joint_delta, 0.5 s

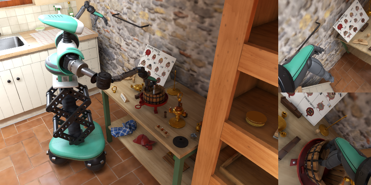R joints 79 55 -81 87 60 -52 18, 621 -284 868, 3 -17 -99, 95 32 -3, 23, tips 15 21 124, 14 73 125, 6 45 63, -10 43 56, -22 42 51. L joints -1 81 57 109 88 -103 12, 377 462 1192, 0 0 -100, -100 0 0, 96, tips 15 12 123, 21 -106 124, 4 -106 125, -13 -107 122, -28 -104 102. Torso joints 244. Base. Camera 40 -1794 1889, 25 80 -55, 95 -31 -1

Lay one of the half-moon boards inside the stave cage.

R484492473481483543516485t501518496i503483496m500500500r500500500l500499501 L500501500500500500501500 B500500500
